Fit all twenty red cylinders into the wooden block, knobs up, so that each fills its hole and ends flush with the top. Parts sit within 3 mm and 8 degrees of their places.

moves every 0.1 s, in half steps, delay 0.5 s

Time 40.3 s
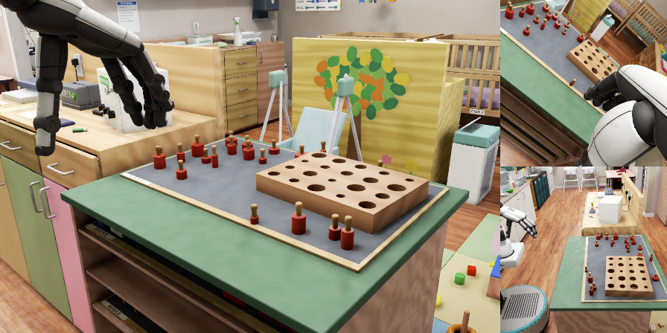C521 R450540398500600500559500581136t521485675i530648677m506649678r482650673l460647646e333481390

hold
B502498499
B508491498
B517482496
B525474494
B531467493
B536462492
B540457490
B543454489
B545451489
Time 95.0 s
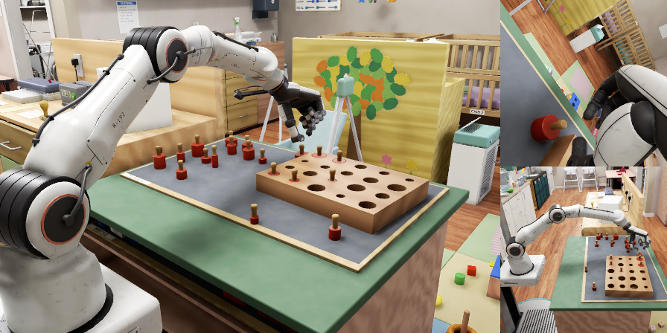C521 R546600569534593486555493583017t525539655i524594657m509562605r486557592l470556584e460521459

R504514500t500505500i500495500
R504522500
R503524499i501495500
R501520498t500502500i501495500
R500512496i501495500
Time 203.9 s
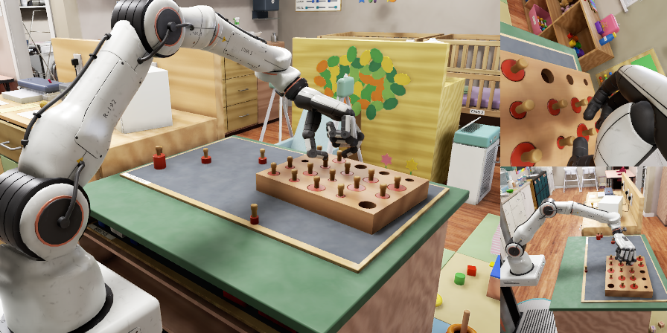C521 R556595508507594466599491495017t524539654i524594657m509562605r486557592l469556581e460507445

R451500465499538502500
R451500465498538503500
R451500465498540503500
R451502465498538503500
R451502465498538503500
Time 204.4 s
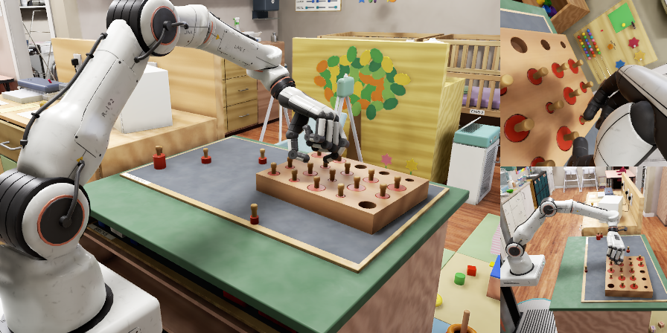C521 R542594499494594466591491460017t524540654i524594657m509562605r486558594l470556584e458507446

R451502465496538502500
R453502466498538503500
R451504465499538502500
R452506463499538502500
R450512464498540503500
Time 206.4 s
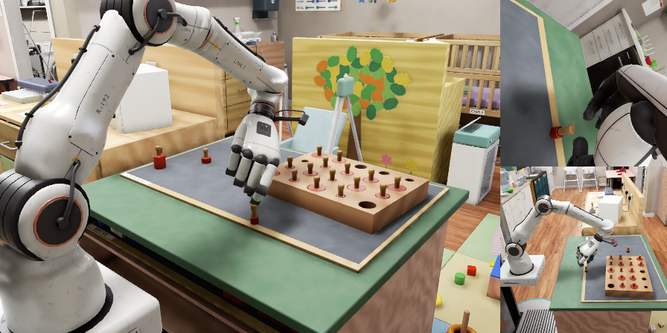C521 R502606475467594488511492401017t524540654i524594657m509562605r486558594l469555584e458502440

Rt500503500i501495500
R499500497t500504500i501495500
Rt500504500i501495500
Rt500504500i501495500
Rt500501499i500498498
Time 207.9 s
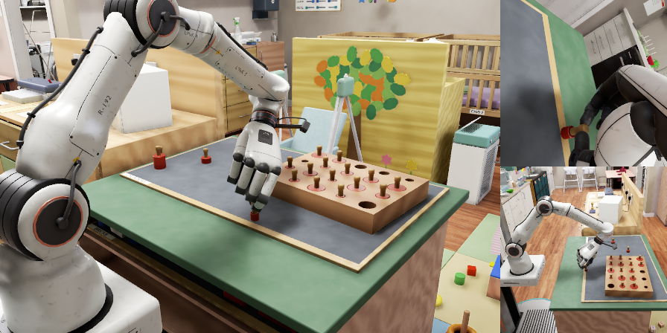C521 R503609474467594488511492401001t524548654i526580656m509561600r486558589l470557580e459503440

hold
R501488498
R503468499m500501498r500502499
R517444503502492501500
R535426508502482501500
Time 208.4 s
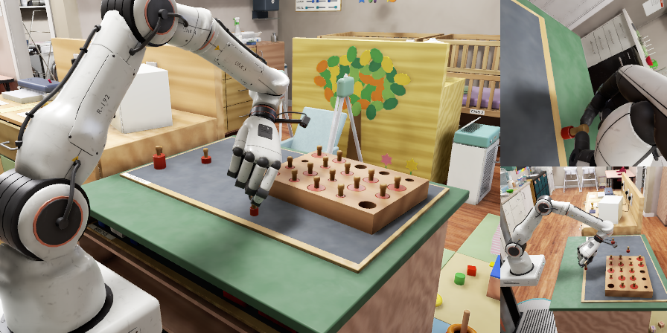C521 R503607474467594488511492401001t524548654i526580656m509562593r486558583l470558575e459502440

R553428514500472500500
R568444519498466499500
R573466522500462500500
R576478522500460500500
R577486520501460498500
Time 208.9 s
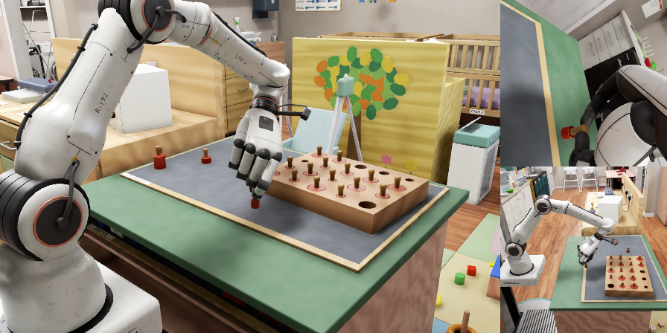C521 R505600474467594488513492401002t524548654i526580656m509563589r486560580l469559573e458501438

R577494520501462498500
R577498520501462498500
R576500522502460497500
R578498523502460497500
R578498523502462497500
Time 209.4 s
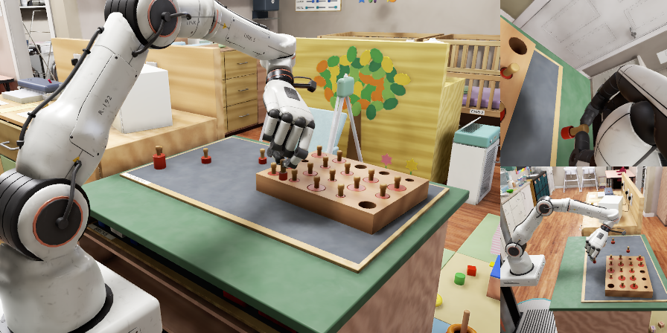C521 R523587479471593478543493410002t524548654i526580656m509564589r486560580l469559573e460504441

R579500521502462497500
R576500522502460497500
R576500522502460497500
R578498523504460498500
R578500523504460498500
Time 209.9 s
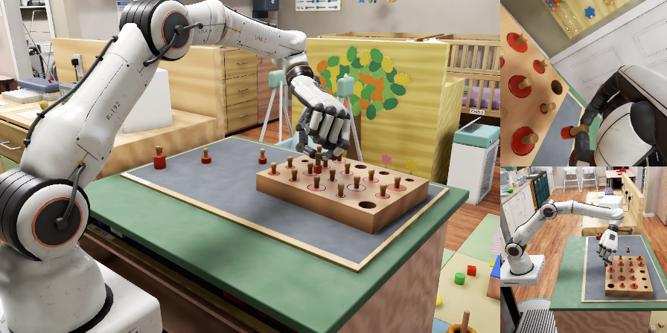C521 R544586485480593469572493431002t524548654i526580656m509564589r486560580l469559573e465509444

R578498523505460496500
R576502522505460496500
R578502523504460498500
R579506521504460498500
R578510523505460496500
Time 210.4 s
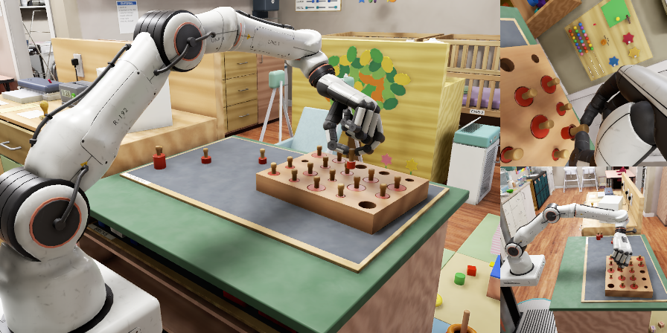C521 R566586491491593464592494461002t524548654i526580656m509564589r486560580l469559573e470514445

R578518523505462496500t502508497i501494498r499501499
R573530522504464498500
R560540517504470498500
R536542511505480496500
R517532506
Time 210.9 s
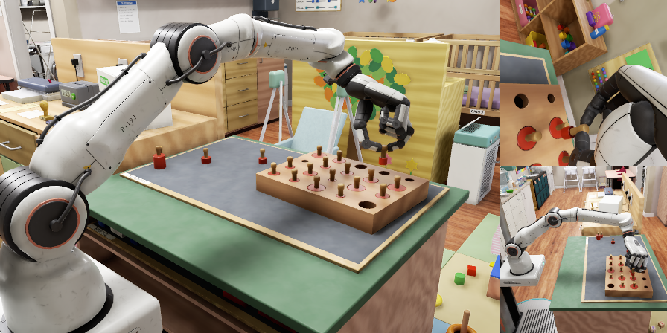C521 R587587497504593464600495497002t524548654i526580656m509564589r486560580l469559573e477519444

R503514502502496497500
hold
hold
hold
R501502498502500497500
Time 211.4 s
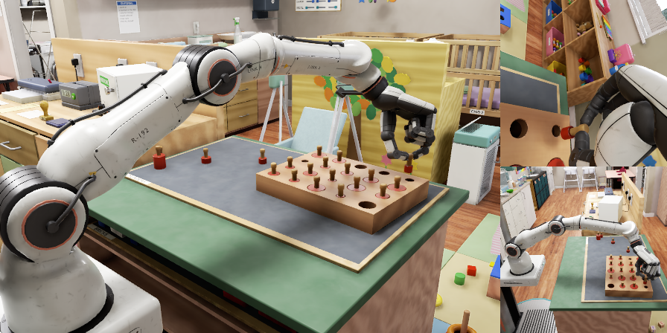C521 R604596502514594468597494525002t524549654i526580657m509564589r485561580l469559573e484529444

R501506498504500493500
R499510497
R498508499
R498510499
R498510499
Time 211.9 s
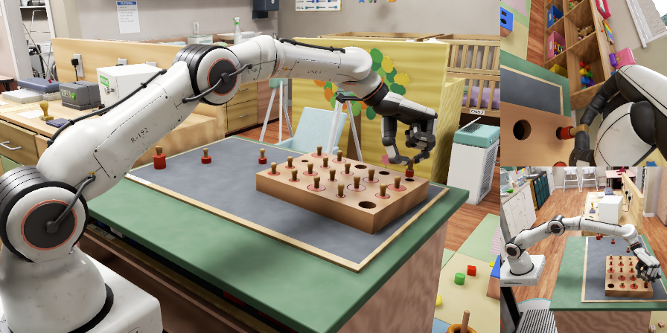C521 R605598502515594469596493526002t524549654i526580657m509564589r485561580l469559573e484528444

R498514499
R498518499
R498516499
R498508499
R498502499501500498500
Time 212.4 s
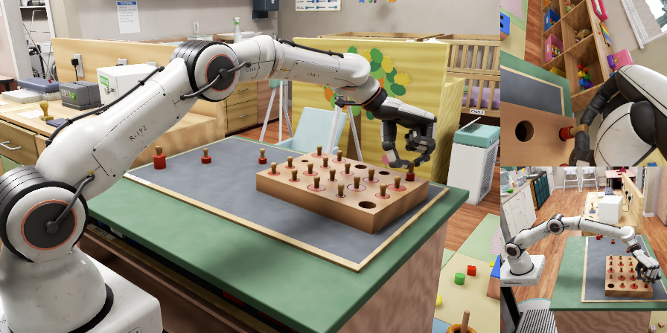C521 R606600502518594470596490526002t524549654i526580657m509564589r485561580l469559573e484526443

hold
hold
Rt502506498i501495498
Rt500502499i500498499
R498500499t500499500i500501500
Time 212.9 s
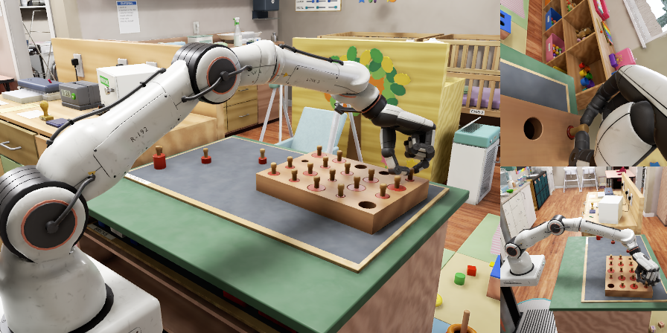C521 R605605502518594470596490526002t524549654i526580657m509564589r485561580l469559573e484527443

Rt500499500i500501500
Rt500498500i500502500
R499494497t500498500i500502500
R498476499t500494500i499507499m500499503r500499502l500499502
R491456504t500491500i499511499m500499508r500500505l500500504
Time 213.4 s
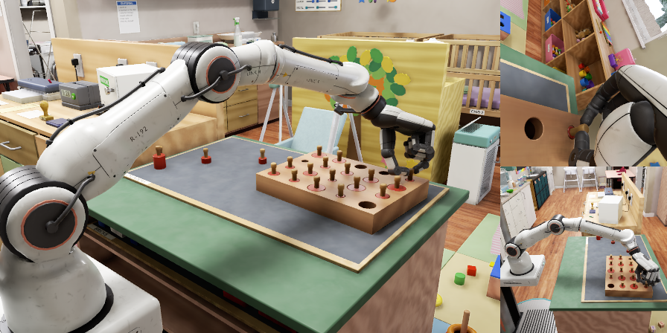C521 R605605503518594471596489526002t525549654i526580657m509564589r485561580l469559573e484527443

R463452524500492500500t500494500m500498512r500498505l500498504
R438460546499484502500i499505500m500498510r500497509l502496505
R421474559497480501500m499500508r500498507l501497505
R415484564500480500500r500499507l501500503
R415492564500480500500m500501503r500500503l501500502
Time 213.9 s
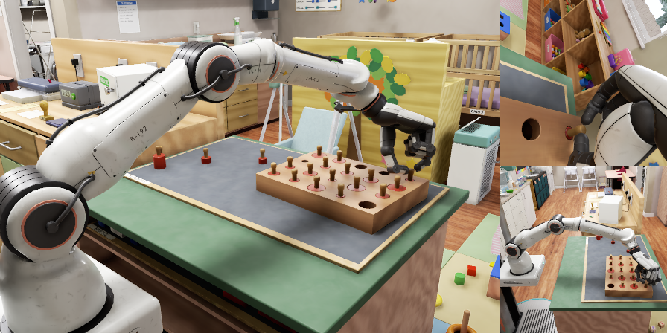C521 R605602503519594470596489526010t524544654i525586657m509563590r485560581l469559574e484527443

R412496565499478502500r500500503l501500502
R411498567499478502500l500500503
R412498565501478503500r500500501l500500503
R413498563501478503500
R412498565501478503500
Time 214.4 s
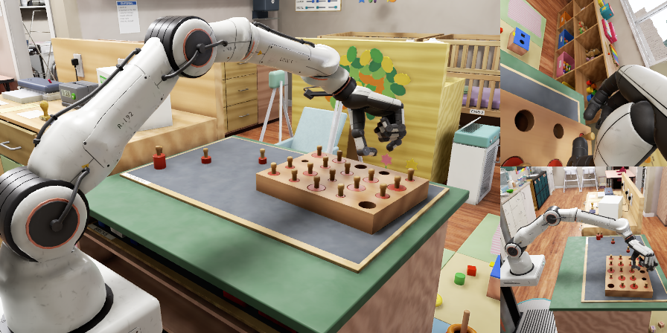C521 R587595517523593473591489541018t524539654i524594656m509562604r486557592l469556581e474516444

R414498566501480503500
R415500564501480503500
R415500564501478503500
R416498563500478500500
R413498563500478500500
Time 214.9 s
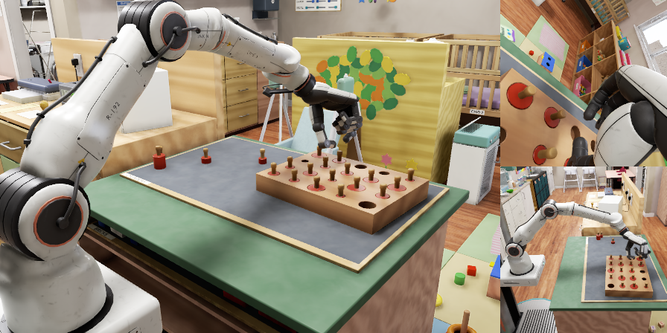C521 R564594536528593478580490559018t524539654i524594656m509562605r486557594l469555584e463509446

R415500564501480503500
R416504565501480503500
R417512564501478503500
R423528555501480503500
R434540548502484501500
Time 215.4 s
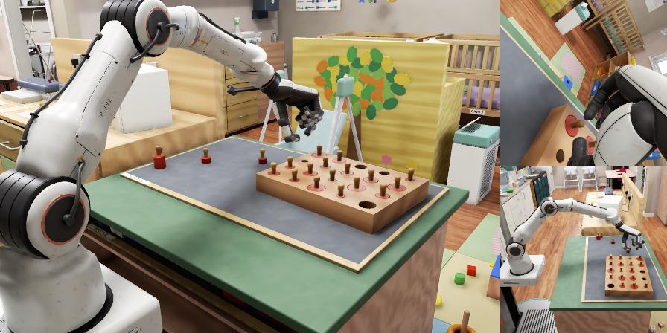C521 R540594555532593483567491574018t524539654i524594656m509562605r486557594l469555584e454507449

R459544531502490501500
R481540512502494501500
R497520501
R499506497
hold
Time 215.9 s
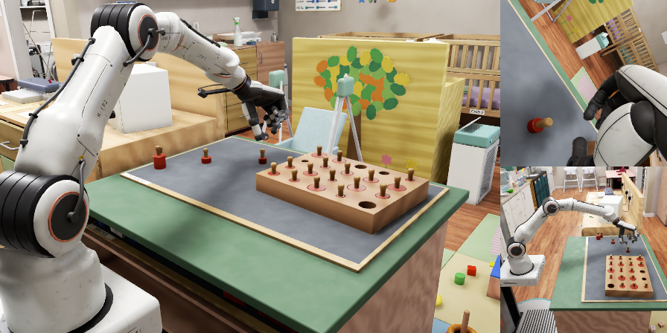C521 R518599572534593488552492585018t524539654i524594656m509562605r486557594l469555584e448510455

hold
hold
hold
hold
R502496497
hold
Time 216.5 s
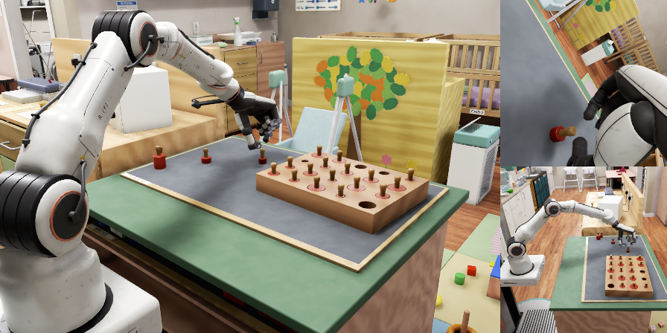C521 R514606576534594490548492587018t524539654i524594656m509562605r486557594l469555584e447513458

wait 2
R501508498t500505500i500495500
R501518498
R501526498i500495500
R501524498t500502500i501495500
R502518497i501495500
R500510496t500502500i501495500
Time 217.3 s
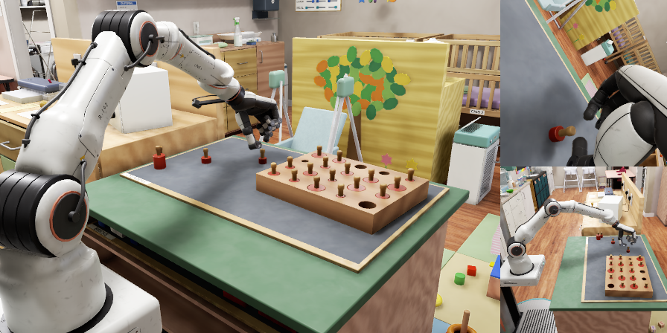C521 R514606576534594490548492587018t524539654i524594656m509562605r486557594l469555584e447513458

R499502497t500503500i500495500
Rt500504500i500495500
Rt500504500i500495500
Rt500504500i500498500
Rt500501499i500498498r500500499
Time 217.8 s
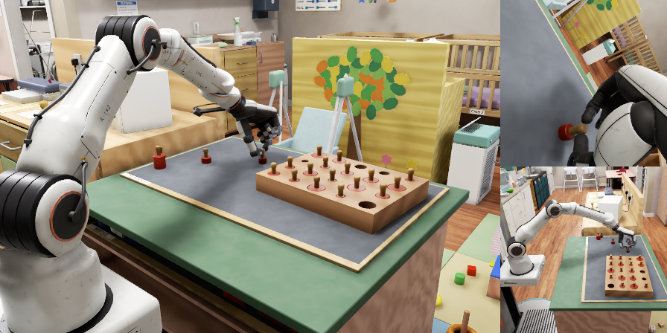C521 R514612576534594490548492587008t524545654i525586657m509562605r486557594l469555584e448515460

Rt501503498i501495497m500500496r500500496l501501497
R499492497t501506497i501492496l501501496
R499484497i501493497m500500495r500500496
R501472498t501508497i501493497m500500495r500500496l501501496
R501468498r500500496
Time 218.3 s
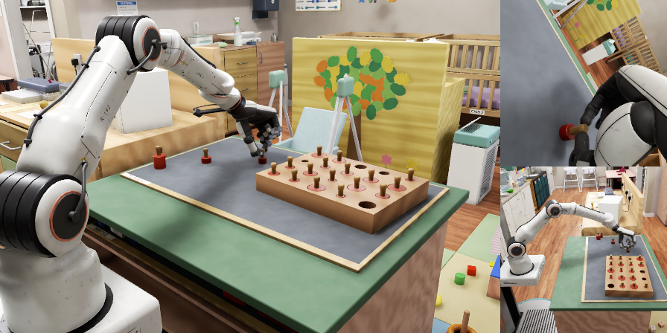C521 R514613576534594490548492587002t524548655i525582658m509562605r486557594l469555584e448515460

R499478497m500500496r500501496l501501497
Rm500500496r500501496l500501497
hold
Rm500500496r500501496l500501497
R502492497m500501496r500501496l500501497
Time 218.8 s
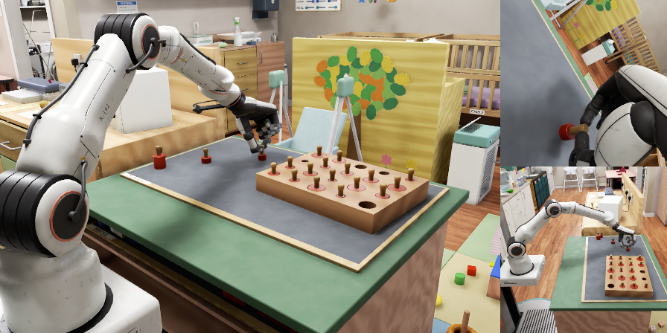C521 R514609576534594490548492587001t524549654i526580656m509562598r486557588l470557579e447514459

R503476495
R507456493500502500500m500502498r499502498l500501498
R520432484500506500500
R535420470499510502500
R557430455499516502500
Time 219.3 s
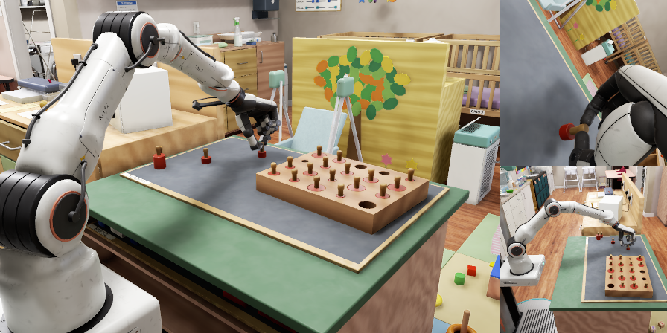C521 R514607576534594490548492587001t524549654i526580656m510562592r486559582l469558574e447514459

R573448444500520500500
R583468436500524500500
R585480433500524500500
R588490432498524499500
R588494432498526499500
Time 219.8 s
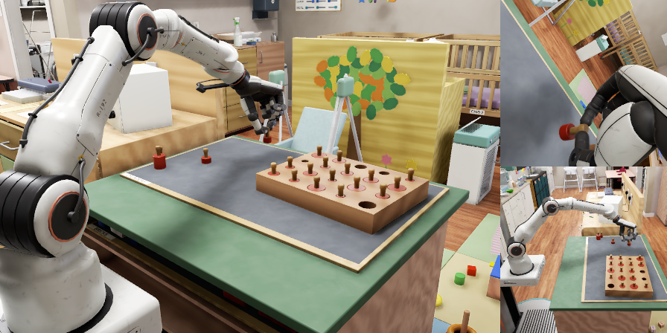C521 R520592571533594488553492584002t524549654i526580656m510564589r486560580l469560572e447510455

R586498434498526499500
R589500433498524499500
R588500432498524499500
R589498431498526499500
R586498434498524499500
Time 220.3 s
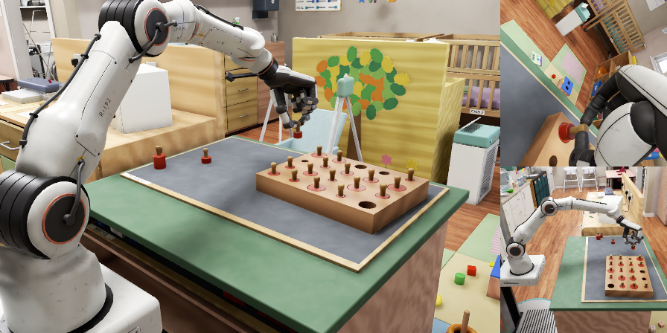C521 R543586554529594481570492571002t524549654i526580656m510564589r486560580l469560572e454508450

R588502432498524499500
R589506433498526499500
R586512434498524499500
R578526440498522499500
R565538449499520497500
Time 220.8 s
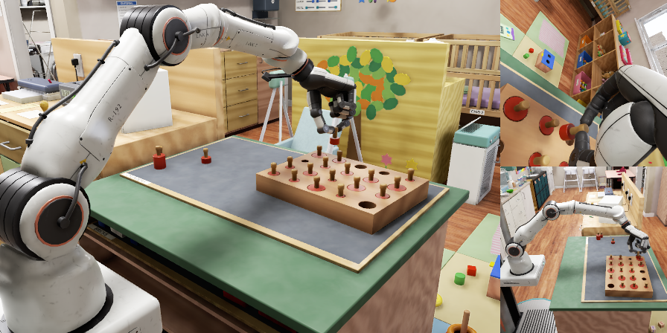C521 R566586536523594474585493552002t524549654i526580656m510564589r486560580l469560572e463511448

R545544467499512497500
R521538482499504497500
R505520496499502497500
hold
hold
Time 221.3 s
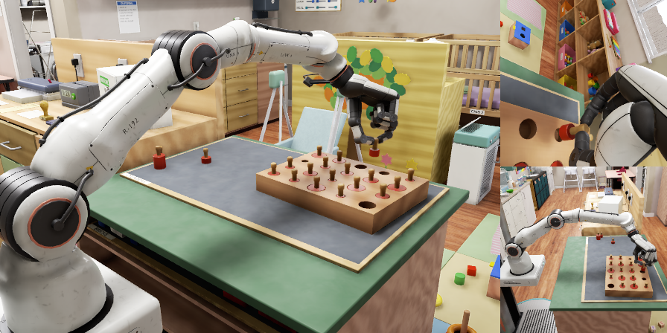C521 R589591518516594469595494532002t524549654i526580656m510564589r486560580l469560572e475522448

hold
hold
hold
hold
R496498500
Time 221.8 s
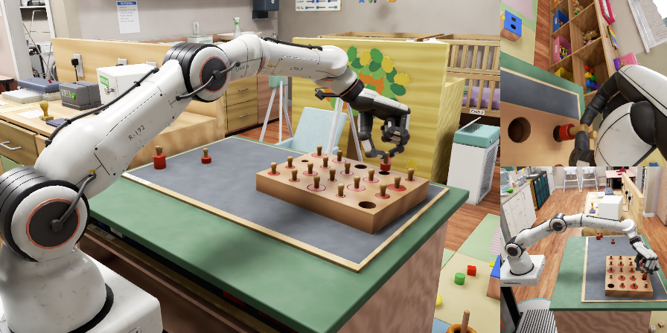C521 R593598515515594468596494527002t524549654i526580656m510564589r486560580l469560572e479528449

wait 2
R499498497
hold
R499500497
R499506497498500499500
R499510497
R498510499
R498508499
R498508499
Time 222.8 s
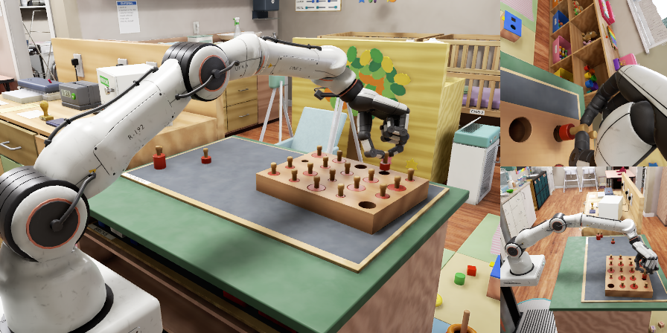C521 R593598515516594468596493527002t524549654i526580656m510564589r486560580l469560572e479527449

R498512499
R498516499
R498518499
R498512499
R498506499
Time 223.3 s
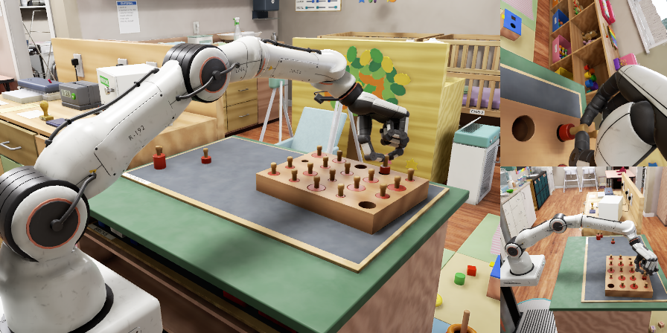C521 R593600515516593467596493528002t524549654i526580656m510564589r486560580l469560572e479528449

hold
hold
hold
R499498497t501504499i501497499
R499500497t501500500i500499500
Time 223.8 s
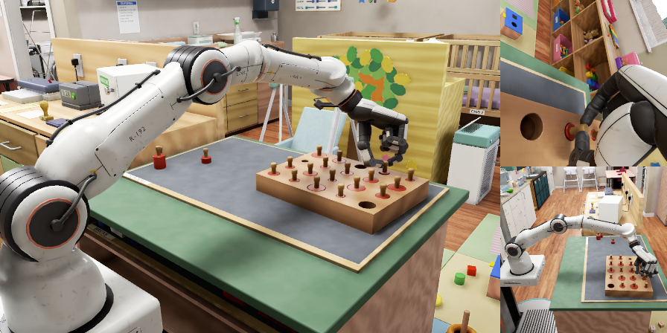C521 R593604515516593467596493527002t524549654i526580656m510564589r486560580l469560572e480529450

Rt500499500i500501500
Rt500498500i500502500
Rt500498500i500502500
R498496499t500497500i500503500
R497476498t500492500i499510500m500498506r500500504l501498504
R490456501500498500500i499511500m499499508r500498505l500498504
R461450518500490500500t500496500i499508500m499500508r501496506l501497508
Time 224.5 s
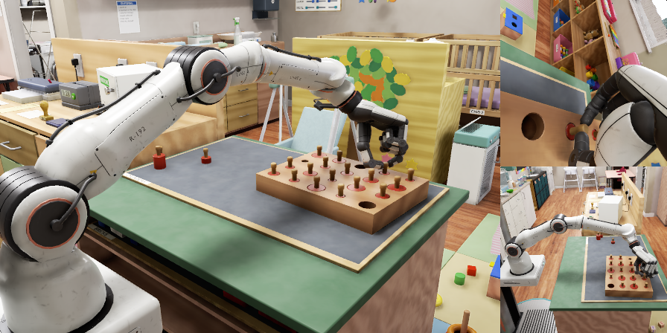C521 R593605515516593468596493528004t524547655i526581657m510564589r486560580l469560572e480529450

R429460534500484500500m499500508r500498508l500499505
R410472545500480500500m500499507l500500504
R404484548500478500500m500499506r500500506l501500502
R402494547500476500500m500500503r500500503l501500502
R402496547502476501500m500500502r500500503l501500502
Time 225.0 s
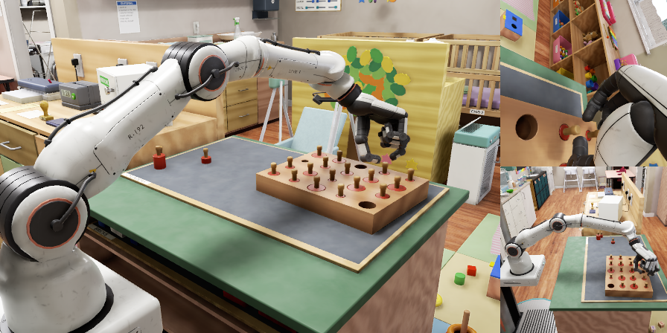C521 R592599516517593468595493529017t524540654i525592657m509563596r486559584l469558576e479527449

R402498547501478503500l500500502
R401498549501478503500l500499502
R401500549501476503500
R402498547502476501500l501499501
R402498547502478501500
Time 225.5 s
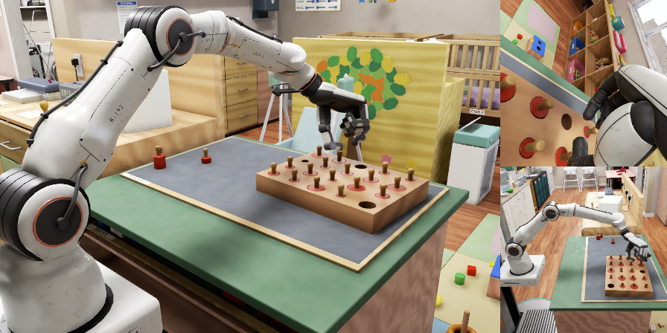C521 R567594529524593472587492548017t524539654i525594657m509562605r486557593l469557582e465512447

R404498548501478503500
R404498548501476503500
R405498546501476503500
R402498547502478504500
R402498547501478503500
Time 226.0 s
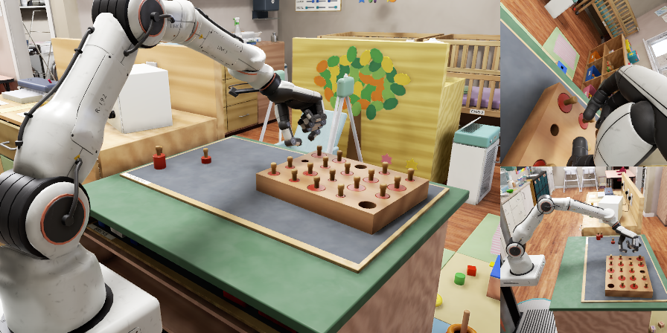C521 R541594543530593478575492566017t524540654i525594657m509562605r486557594l470556584e453503445

R405498546502476501500
R405498546502476501500
R405498546501478503500
R405500546501478503500
R405506546503476502500
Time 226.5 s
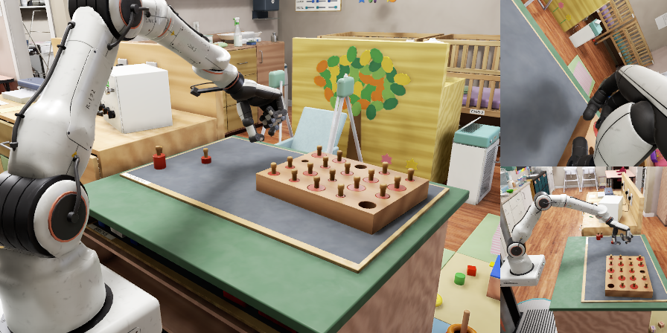C521 R514594557533593485559493581017t524540654i525594657m509562605r486557594l470555584e444500445

R406512547503476502500
R415526541502480501500
R428538535501482503500
R453542522501488503500
R480538509502494501500
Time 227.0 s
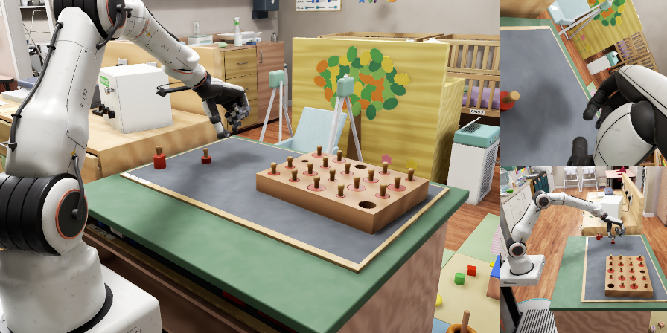C521 R487595571535593493539493592017t524540654i525594657m509562605r486557594l470555584e436500448

R494522501
R499506497
hold
hold
hold
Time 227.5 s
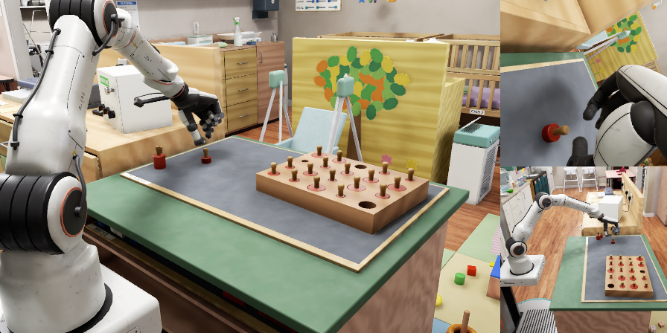C521 R469604581536593498524493597017t524540654i525594657m509562605r486557594l470555584e431504453

hold
hold
R502498497
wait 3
R501506498t500505500i500495500
R502516501
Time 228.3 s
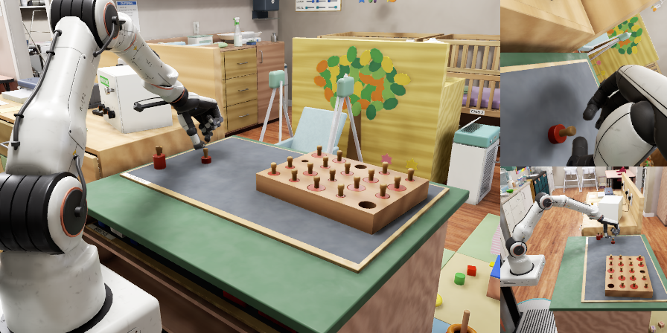C521 R468606582535594499524492597017t524540654i525594657m509562605r486557594l470555584e431505454

R502524501i500494499
R501524498t500502500i500494499
R500518496i501495500
R501510498t500502500i501495500
R501502498t500503500i501495500
Rt500504500i500495500
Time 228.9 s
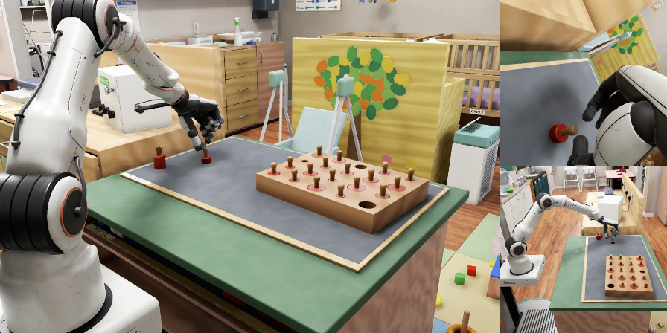C521 R469608582535594499524492597012t524543654i525590657m509562605r486557594l470555584e431506455

Rt500504500i500495500
Rt500499500i500499500
Rt501502499i501497498m500500499r500500498l500500499
Rt501505497i501495496m500499495r500500496l501500496
R499490497t501507497i501493496r500500496
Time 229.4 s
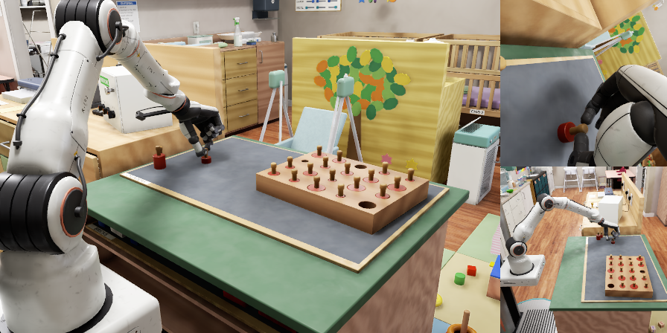C521 R469613582535594499524492597005t524546655i526583657m509562605r486557594l470555584e431507457

R499482497m500500495r500500496l501501496
R499472497t501507498i501493498m500500495r500500496l501501496
R499470497i501494498r500500496
R501478498m500500496r500501496l500501497
Rm500500496r500501496l500501497
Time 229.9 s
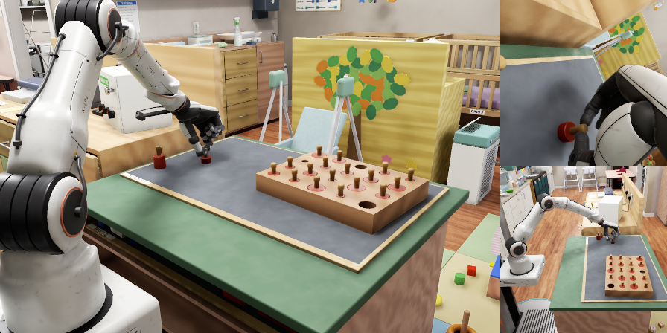C521 R469613582535594499524492597002t525548654i526580656m509562604r486557592l470555583e431507456

hold
R499498497t501507497m500500496r499501496l500501497
hold
Rm500501497r499501497l500501498
R500486496
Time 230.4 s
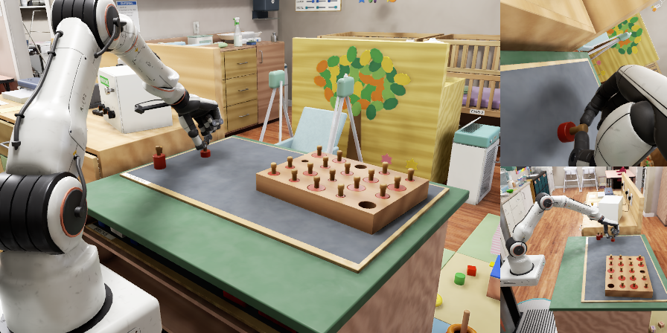C521 R469607582535594499524492597001t525548654i526580656m509561596r486557586l470557577e431505455

R503466495m500502498r500502499l500501499
R515442491500504500500
R532424482500510500500
R552424474500514500500r500502499
R575436464499520502500
